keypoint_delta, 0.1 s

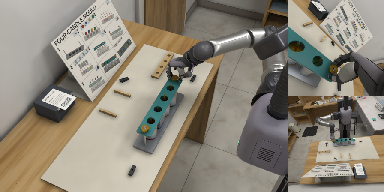R 127 943 1003, 1 100 -1, -79 1 61, 23, tips 12 22 104, 20 57 105, 5 57 105, -9 35 49. Base. Camera 1063, 0 72 69, 100 0 0

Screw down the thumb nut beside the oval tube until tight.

R500500498475500503520499501t503510498i499496499m500493498r500501499 B500500500
